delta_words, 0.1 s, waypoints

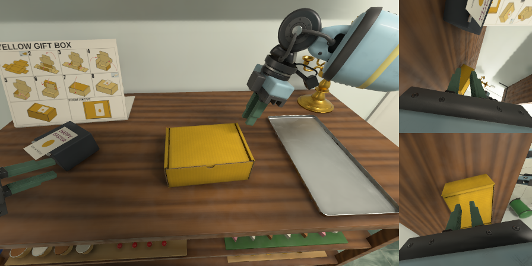R 132 273 372, -30 95 -3, 12 0 -99, 20. L -335 313 234, 51 42 75, 15 -90 40, 22. Base. Head -8 41. Camera 428, 0 66 75, 100 0 0

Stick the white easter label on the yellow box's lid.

R right 1 away 1 tipaway 0 L left 20 down 5 tipaway 1 cw 3 tipright 1 open 3 B499500500 E499500
